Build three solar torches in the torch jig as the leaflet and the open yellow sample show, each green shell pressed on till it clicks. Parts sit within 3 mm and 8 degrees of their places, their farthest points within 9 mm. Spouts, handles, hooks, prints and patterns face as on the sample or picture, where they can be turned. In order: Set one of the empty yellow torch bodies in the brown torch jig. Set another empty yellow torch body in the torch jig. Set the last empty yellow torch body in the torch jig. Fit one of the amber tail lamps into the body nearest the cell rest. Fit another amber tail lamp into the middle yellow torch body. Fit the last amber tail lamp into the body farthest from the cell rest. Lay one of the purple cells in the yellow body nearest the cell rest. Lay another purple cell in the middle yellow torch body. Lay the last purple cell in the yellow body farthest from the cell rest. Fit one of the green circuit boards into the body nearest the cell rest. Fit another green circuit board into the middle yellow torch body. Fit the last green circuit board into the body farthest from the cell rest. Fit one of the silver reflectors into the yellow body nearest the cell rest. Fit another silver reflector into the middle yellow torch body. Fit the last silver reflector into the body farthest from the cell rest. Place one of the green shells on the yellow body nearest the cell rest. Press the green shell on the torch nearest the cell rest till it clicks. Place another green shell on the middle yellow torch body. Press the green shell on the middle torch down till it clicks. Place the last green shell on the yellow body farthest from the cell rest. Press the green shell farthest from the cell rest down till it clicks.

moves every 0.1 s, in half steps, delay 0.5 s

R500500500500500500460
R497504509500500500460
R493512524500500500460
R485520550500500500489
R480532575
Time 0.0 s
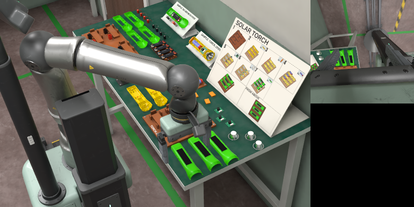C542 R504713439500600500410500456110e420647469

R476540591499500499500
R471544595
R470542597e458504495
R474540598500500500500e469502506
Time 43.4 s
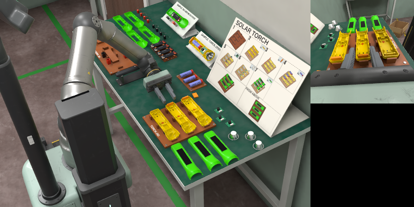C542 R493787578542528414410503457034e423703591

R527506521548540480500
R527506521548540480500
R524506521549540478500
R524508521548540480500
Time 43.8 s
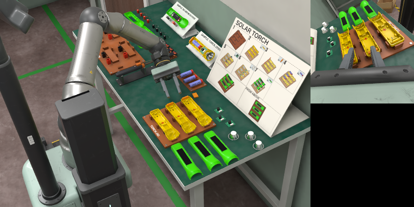C542 R498785582524551417404525487038e431697587

R524508521548540480500
R527506521548540480500
R526506522548538480500
R527506521549538478500
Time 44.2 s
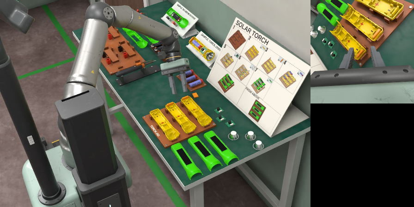C542 R504787587511576436412537529038e438690582

R526506519549540478500
R524506521548540480500
R523510520542534483500
R519512515535528484500
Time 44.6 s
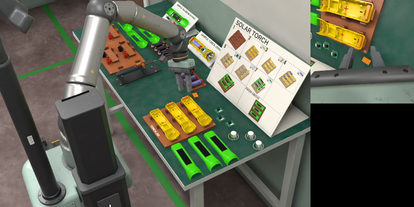C542 R510788592509593464433532566038e441682576

R511514508523518491500
R506514503510508496500
R501512501
R499506501
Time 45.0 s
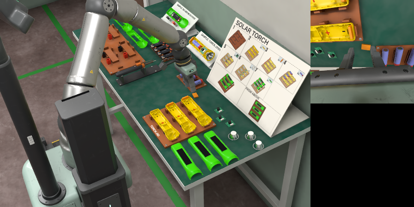C542 R515790596519598496461512591038e443674569

hold
hold
R500512500500500500496
R500522500
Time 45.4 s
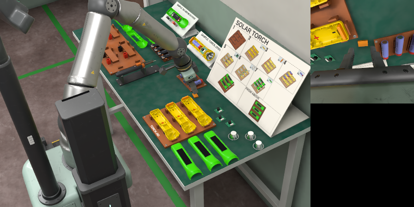C542 R518793598525597507472500596038e445672566

R500528503
R499530501
R500524500
R500514500
R499508501
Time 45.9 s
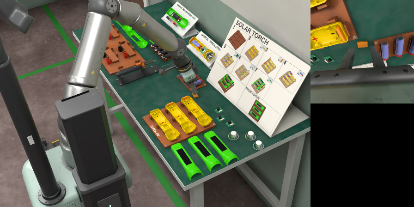C542 R517794598525597507472500596034e446673567

R500506500
hold
hold
R500500500500500500491
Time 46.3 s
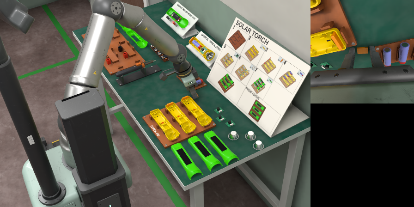C542 R518800598525597507472501596034e448676569

hold
hold
hold
hold
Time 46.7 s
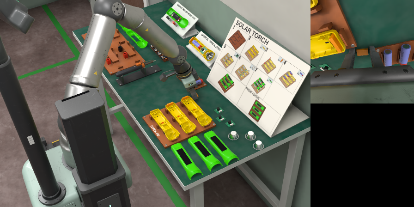C542 R518802598525597507472500596034e449677569

R500500500500500500497
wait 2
R506500500
R511500500
hold
R503500500500500500507
hold
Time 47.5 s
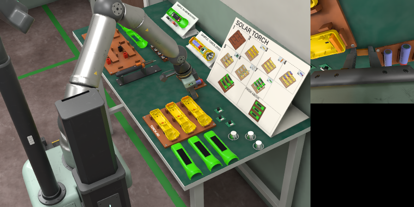C542 R518802598525597507472500596027e449677569

hold
hold
hold
hold
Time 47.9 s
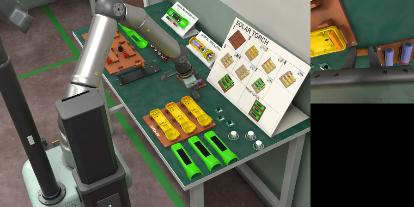C542 R519802598525597507472500596034e450677569

R497500500500500500506
R493502499
hold
R496502499
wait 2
R497502500500500500485
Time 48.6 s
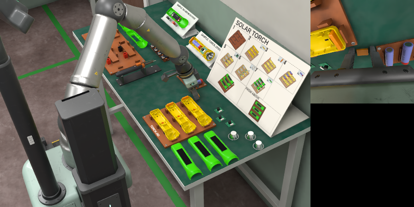C542 R519802598525597507472500596040e450677569

hold
hold
R501502499
R501502499500500500497
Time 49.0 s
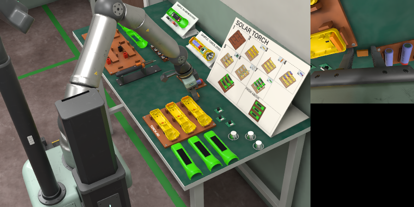C542 R518802598525597507472500596040e449677569

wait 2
R501486499
R500466497499498501500
R494440497494494503500
R487428493486488506500
R474442483472476512500
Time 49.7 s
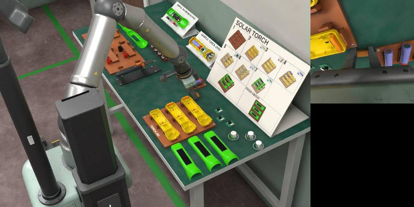C542 R518802598525596507472500596027e449677569

R464466474458466517500
R459484471452462520500e473520527
R456492471451460522500
R456496471451458522500
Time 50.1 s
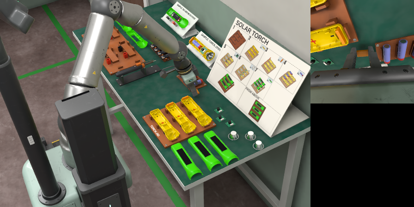C542 R517794598524597506470501595027e446673567

R457496469451460522500
R457496469449460520500
R457496472451460519500
R456496471452460520500
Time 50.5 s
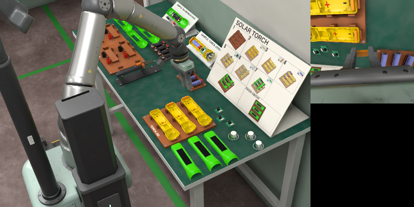C542 R510785593514598483448522583027e439672569

R457496469452460520500
R457496469451460522500
R456496471451460522500
R456496471452460520500
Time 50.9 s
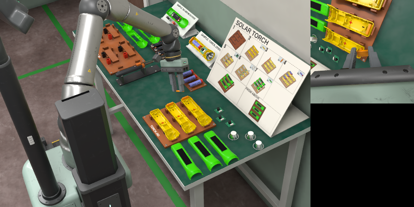C542 R500784586509587451422536550027e435678575

R456496471452460520500
R459498471452462520500
R460502472455464518500
R470512479468472513500
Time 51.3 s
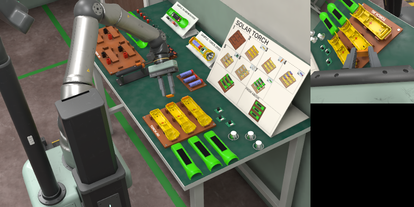C542 R491783579516565426406534509027e428684580

R481522487480484509500
R491524494489492506500
R496520499
R499514499
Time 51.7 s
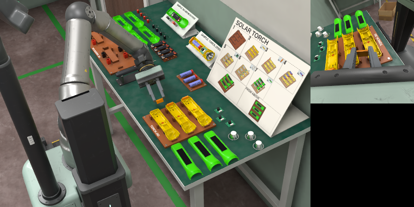C542 R481782573533539414406514470027e419690584

R500508500500500500500
hold
hold
hold
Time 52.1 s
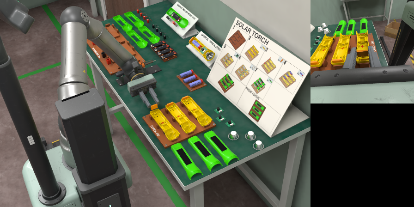C542 R477786570544526414411500455027e414695587

hold
R500502500
R501506501
R501510501
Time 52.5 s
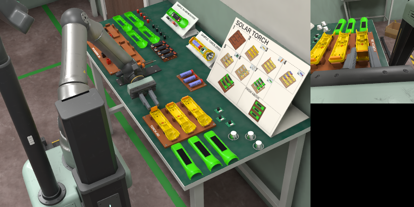C542 R476788569544526414411500455027e414697588

R500514500
R500514500
R500508500
hold
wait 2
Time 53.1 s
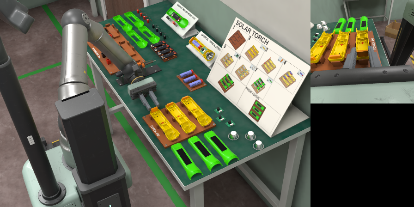C542 R477790570544526414411500455027e414698588

R500500500500500500507
hold
hold
hold
hold
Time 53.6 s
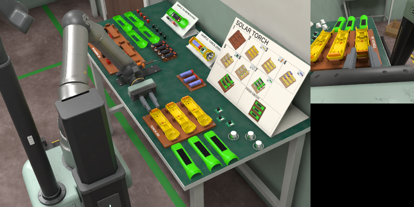C542 R476791570544526414411500455027e414699589

hold
R501484501
R504468504504500501500
R517466517521500510500
R533474532538500521540
R547488543551500528540
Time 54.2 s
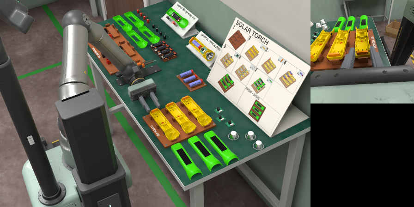C542 R476791570544526414411500455034e414699589

R553500552560500530524
R554504553563500530500
R556504552563500530500
R554506553563500533500
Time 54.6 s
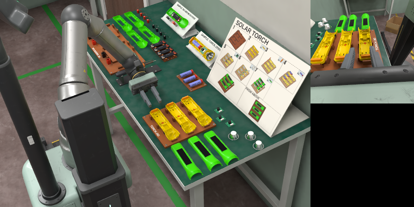C542 R479785572542538418411500455037e415692586

R556506554563500533500
R556506554564500532500
R554506553564500532500
R554504553564498532500
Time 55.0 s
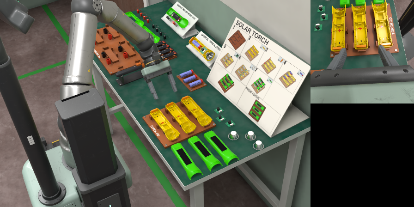C542 R491785584529578444411500455076e430675573

R554506553563498533500
R553506555563500533500
R552506553561500532500
R544506543554500528500
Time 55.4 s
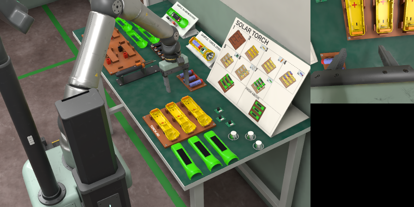C542 R503786596506599487411500455076e450667558

R536510535544500524500
R519514524527500515500
R506516511513500507500
R499512504
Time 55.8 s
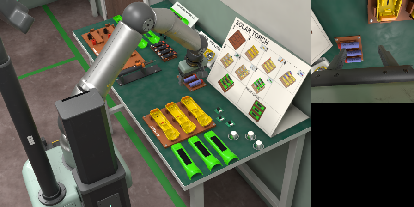C542 R515787607483593533411500454076e475671541

R500510500
hold
hold
hold
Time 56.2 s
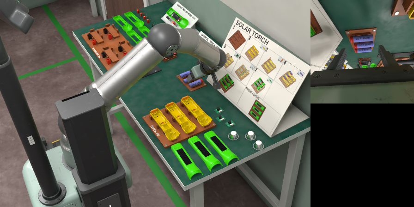C542 R522789614471577556411500454076e494685529

R499512501
R499524501501502501500
R499532501
R499534501
R499528501
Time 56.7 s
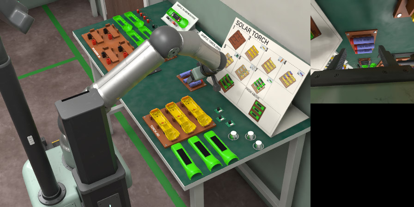C542 R522791614471577557411500454076e494686529

R500518500
R500508500
R500506500
hold
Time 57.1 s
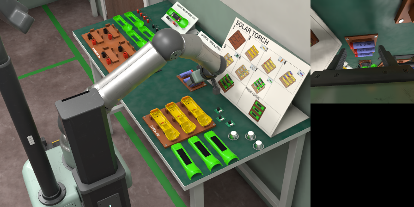C542 R522795614471576558411500455076e496689529

hold
R500500500499500499480
hold
hold
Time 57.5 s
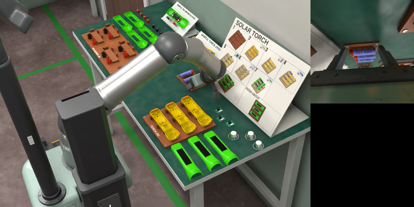C542 R522799614471576558411500455076e498692529

hold
hold
hold
hold
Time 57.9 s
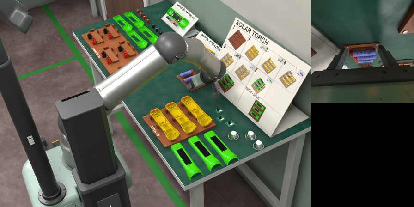C542 R522800614471577557411500455076e498692530

hold
R500484500500500500490
R500466497499502501500
R497446489487512504500
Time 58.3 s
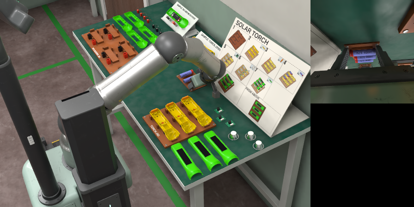C542 R522800614471577557411500455064e498692530

R494440477475524509500
R490456465463534512500
R490480456455540515500
R490492453451544516500
R490492453449546518500
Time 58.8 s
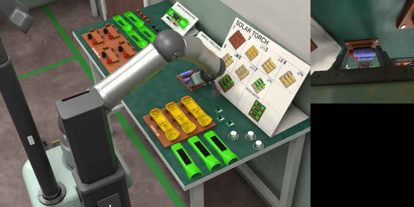C542 R522796614472577557410500456063e496689529

R491494452449546518500
R491496452449544518500
R490496453449544518500
R490496453449544518500
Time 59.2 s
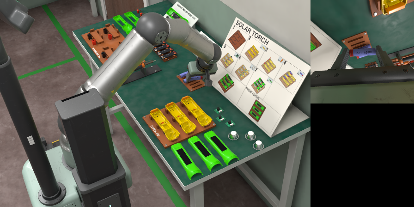C542 R520787607477588542403483481063e483676536

R488496452449544518500
R490496453451546516500
R490494453451546516500
R490494453451544516500
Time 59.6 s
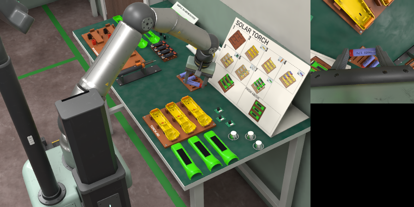C542 R518785596474595515407471524063e474674546

R491498458455540515500
R493502465462534513500
R494508477476520510500
R498514490490508504500
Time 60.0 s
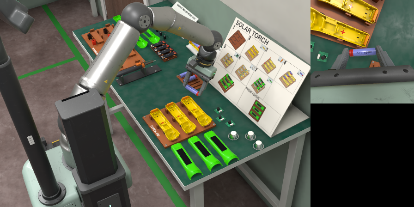C542 R515784586463592490426477564063e472679555

R500512497497504500500
hold
R500502500
hold
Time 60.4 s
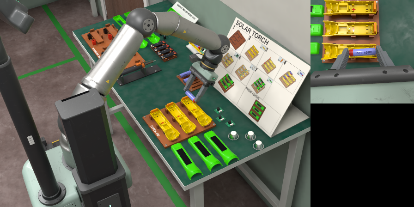C542 R513783576447581474451497587063e475687559

hold
R499512501
R499524501
R499528501
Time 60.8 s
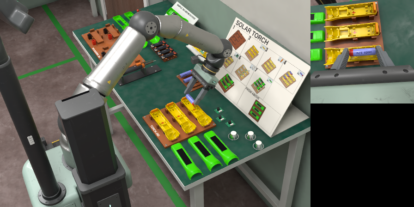C542 R513786575445579472455500589063e477690560

R500524500500498500500
R499522499
R499518499500500500500
R499516499
R497514500
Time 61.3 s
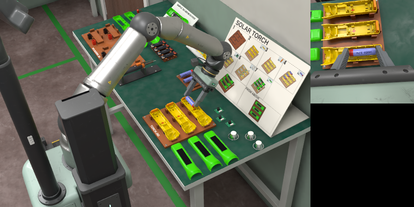C542 R513789575445579472455500589063e477691561

hold
hold
R499508499
R500502500
